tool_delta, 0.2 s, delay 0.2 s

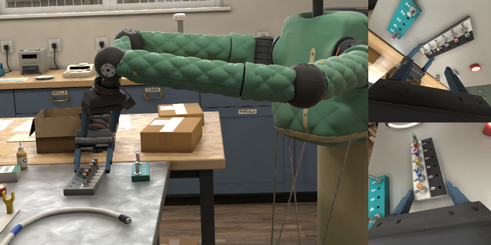R -284 492 1705, -4 70 -71, -100 0 6, 80. L -249 363 1643, -27 91 33, -78 0 -63, 80. Camera 511, -1 21 98, 100 4 0

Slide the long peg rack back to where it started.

R497516496477499522490 L500501501
